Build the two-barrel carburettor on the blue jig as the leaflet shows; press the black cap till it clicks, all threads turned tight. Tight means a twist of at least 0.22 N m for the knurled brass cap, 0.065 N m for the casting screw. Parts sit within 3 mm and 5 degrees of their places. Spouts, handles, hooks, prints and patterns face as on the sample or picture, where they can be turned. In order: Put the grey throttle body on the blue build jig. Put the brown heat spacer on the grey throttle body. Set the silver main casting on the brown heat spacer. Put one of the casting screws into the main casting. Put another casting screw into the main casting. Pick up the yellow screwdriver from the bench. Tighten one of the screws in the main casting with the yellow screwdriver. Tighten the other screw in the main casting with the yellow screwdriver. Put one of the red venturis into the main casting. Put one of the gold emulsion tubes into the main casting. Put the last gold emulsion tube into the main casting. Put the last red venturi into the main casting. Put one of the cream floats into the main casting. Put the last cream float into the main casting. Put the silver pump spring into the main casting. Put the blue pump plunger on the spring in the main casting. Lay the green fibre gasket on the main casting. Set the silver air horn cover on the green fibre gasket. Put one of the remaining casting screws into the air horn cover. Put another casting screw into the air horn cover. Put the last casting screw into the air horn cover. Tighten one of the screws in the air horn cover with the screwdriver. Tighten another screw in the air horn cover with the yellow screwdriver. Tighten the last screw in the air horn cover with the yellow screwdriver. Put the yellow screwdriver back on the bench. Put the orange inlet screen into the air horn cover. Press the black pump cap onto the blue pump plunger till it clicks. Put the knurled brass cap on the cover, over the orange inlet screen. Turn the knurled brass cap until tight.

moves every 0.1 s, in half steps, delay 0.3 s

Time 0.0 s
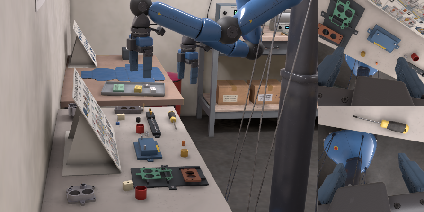C517 R536630781499600500453500588094e609597801 L488597673500600500453500588094e564560687

hold
B502500500
B506499499
B511497498
L496502499 B517496497
B523495496
B527495495
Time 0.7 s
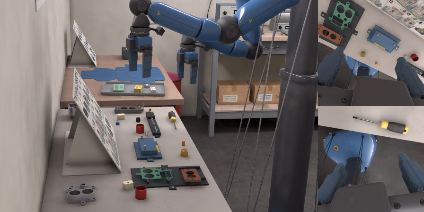C517 R534630780499600500453500588094e607597800 L486597673500600500453500588094e561560686

B530494494
B532493494
B534493494
B534493494
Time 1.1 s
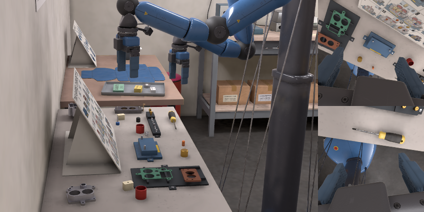C517 R525630779499600500454500589094e600597798 L475597672500600500454500589094e553560685

B533493494
B531493494
B528494495
B525495495
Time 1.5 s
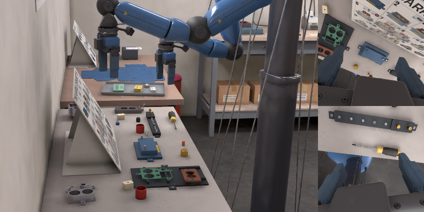C517 R508630776499600500456500590094e583597794 L457597670500600500456500590094e533560681

B521496496
B516497497
B510498499
hold
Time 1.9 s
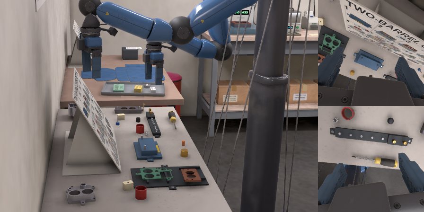C517 R497630775500600500458500591094e572597791 L444598670500600500458500591094e521559679

hold
hold
hold
hold
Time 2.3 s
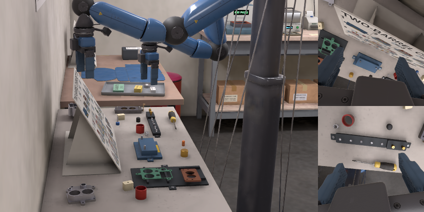C517 R495630774500600500458500591094e569597791 L441598669500600500458500591094e518559679

hold
R485516521500504500480
R475532546500508500500
R464546570500512500500
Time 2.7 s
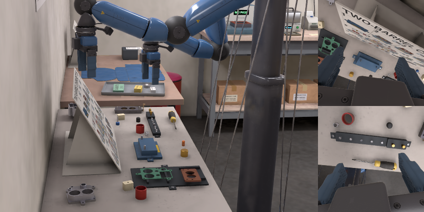C517 R496630774499600500458500591094e570597791 L442597670500600500458500591094e518560679

R456556586500516500500
R450562595500520500500
R450564597502522500500
R448566597502522500500
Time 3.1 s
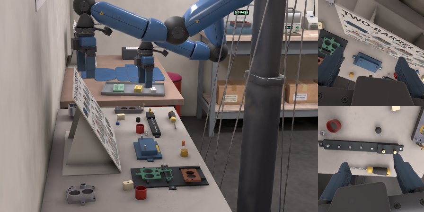C517 R488640788500600499466501594074e566598785 L442597669500600500458500591094e518560679

R448564595502522500500
R453558590502520500500
R459552581502516500500
R468538560502512500500
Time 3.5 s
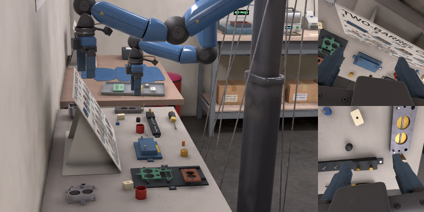C517 R477654809500600499482501598074e552600784 L442597669500600500458500591094e518560679

R479524540
R487514524502504500500
R493510515
R496504509
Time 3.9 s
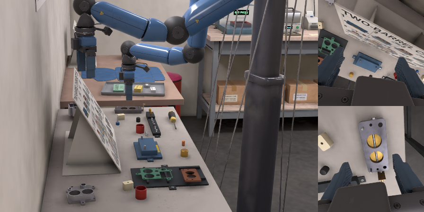C517 R470663823500600499491501600074e541599789 L442597670500600500458500591094e518560679

R497502505
hold
hold
hold
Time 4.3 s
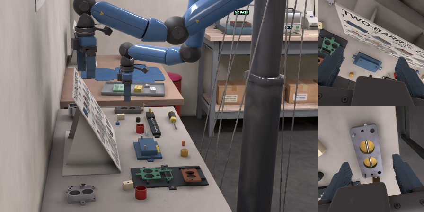C517 R468665825500600500492500600074e539599790 L442597669500600500458500591094e518560679

hold
hold
R502500498
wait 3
R502516498
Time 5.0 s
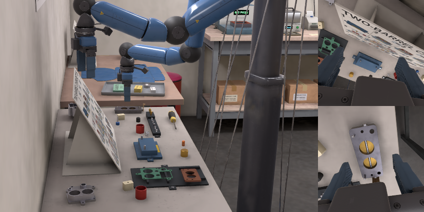C517 R468665825500600500492500600074e540599790 L442597669500600500458500591094e518560679

R507532495
R510542492
R508546492
R505542495
R500536500
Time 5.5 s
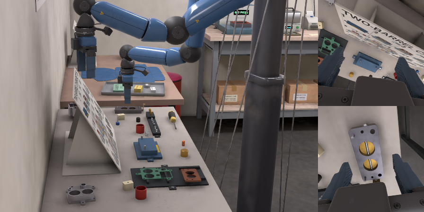C517 R469670825500600500492500600074e540599790 L442597669500600500458500591094e518560679

R500532502
R500528500
R500516500
hold
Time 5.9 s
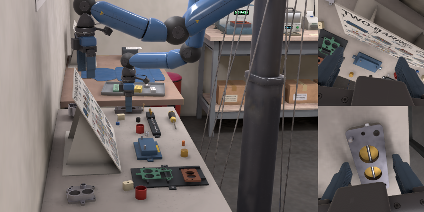C517 R470678824500600500492500600074e540599790 L442597669500600500458500591094e518560679

hold
hold
R500500498
R500496498500502500460
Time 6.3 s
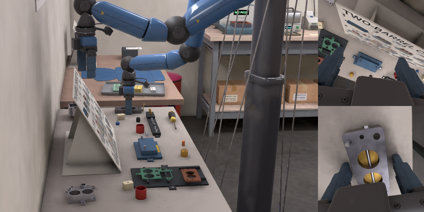C517 R470681824500600500492500600074e539599790 L442597669500600500458500591094e518560679

R500496500500502500460
R502496500500500500460
R502498500500500500460
R502498500500500500460
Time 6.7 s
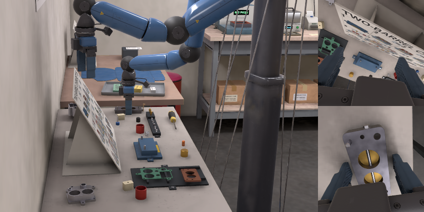C517 R470681824500600500493500600074e539599790 L442598670500600500458500591094e518560679

R500498500500500500490
R500500500500500500490
R500500500500500500490
hold
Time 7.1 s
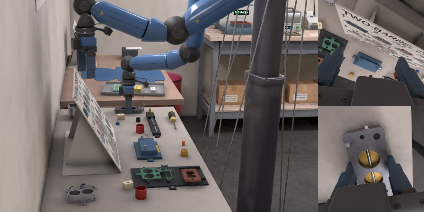C517 R470680824500600500493500600053e539599790 L442597669500600500458500591094e518560679

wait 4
R500488500
R501476496500498500500
R503458476500488500500
R507442452500476500500
R510442418500466500500
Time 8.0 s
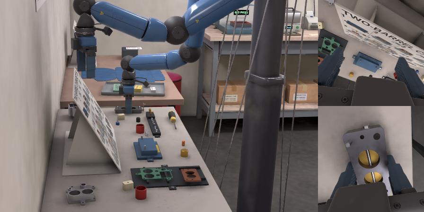C517 R470679824500600500493500600053e539599790 L442597670500600500458500591094e518560679

R514454390498456500500
R515468376498450500500
R512476374498446500500
R510484373498442500500
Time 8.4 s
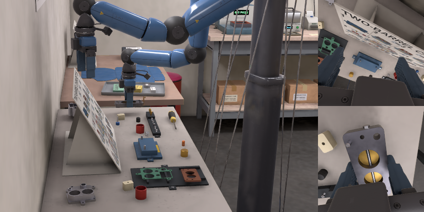C517 R472668810500600501472499596053e549600786 L442597670500600500458500591094e518559679

R510490371498440500500
R508494371498440500500
R508498371498440500500
R507500368498440500500
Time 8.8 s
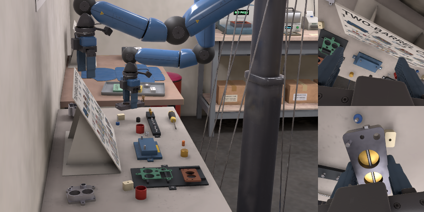C517 R474663786500600501440500580053e554599786 L442597669500600500458500591094e518559679

R507500368498440500500
R507500368498442500500
R507500370498446500500
R505498376498452500500
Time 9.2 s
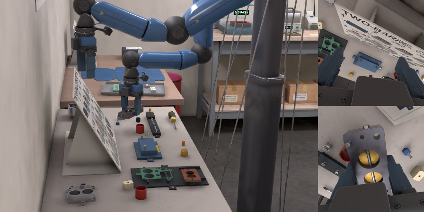C517 R476662758500600501411500545053e550600787 L442597670500600500458500591094e518559679

R505498388498460500500
R505498415498472500500
R503500441498482500500
R502500464498490500500
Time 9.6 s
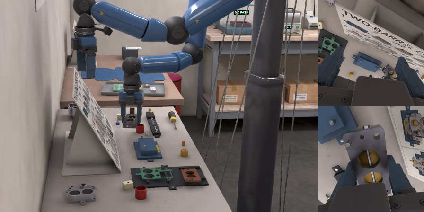C517 R478662727500600501400500502053e537599777 L442597669500600500458500591094e518560679

R500498480500494500500
R500498490
R500498492500498500500
hold
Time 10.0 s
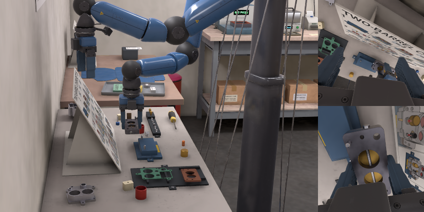C517 R479663715500600500401500489053e534598772 L442597669500600500458500591094e518560679

hold
hold
R519498488
R537500471
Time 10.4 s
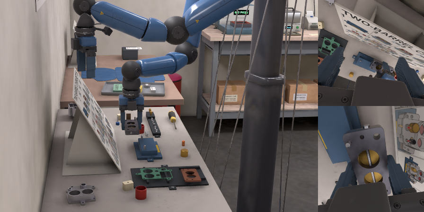C517 R478662714500600500401500488053e533597771 L442597669500600500458500591094e518560679

R555504455498500500500
R567508447
R557516455
R538524469
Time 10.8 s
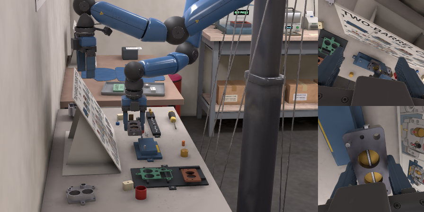C517 R482663711500600500401500488053e534597771 L442597670500600500458500591094e518560679

R518526485
R505522497
R500512500
R500504502500500502500
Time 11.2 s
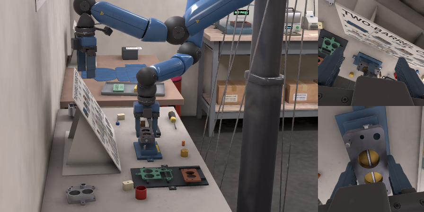C517 R495667701500600500401500488053e536597768 L442597669500600500458500591094e518560679

hold
hold
R500504502
R500510500
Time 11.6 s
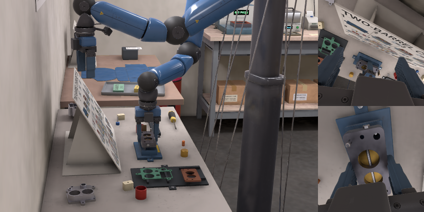C517 R495670701500600499401500488053e536597768 L442597669500600500458500591094e518560679

R500512500
R500510500
R500506502
R500502502500500500500
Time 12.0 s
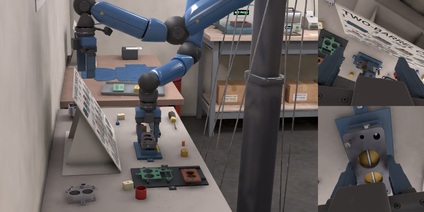C517 R495671701500600499401500488053e536597767 L442597669500600500458500591094e518560679

hold
hold
R500502500500500500510
R500502500500500500507
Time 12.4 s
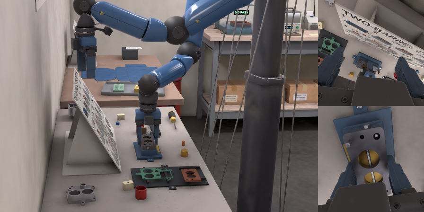C517 R495672700500600499401500488053e536597767 L442597669500600500458500591094e518559679

hold
R500500500
R500496500
R502478500
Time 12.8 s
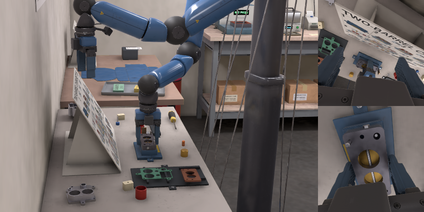C517 R495673701500600500401500488063e536597767 L442597670500600500458500591094e518560679

R502456500
R500442500
R500436502
R500446502
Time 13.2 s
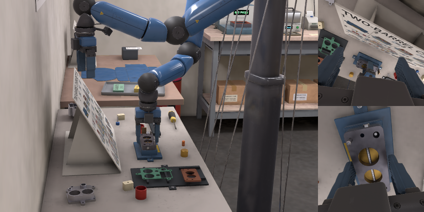C517 R495668701500600499401500488060e537597768 L442597669500600500458500591094e518560679

R500462500
R500476500
R500484500
R502490500
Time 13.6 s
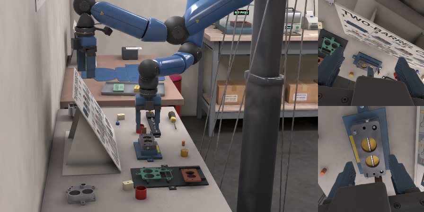C517 R495656701500600499401500488060e537597769 L442597670500600500458500591094e518560679

R502494500
hold
R500498500
hold
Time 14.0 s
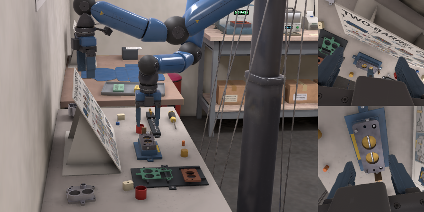C517 R495654701500600499401500488060e537597769 L442597669500600500458500591094e518560679

hold
R499496524 L522514493500494502477
R497492551 L544530485499486506500
R495490567 L568548478496478507500
R496490571 L588556475496472507500
R498492557 L597564470498466508500
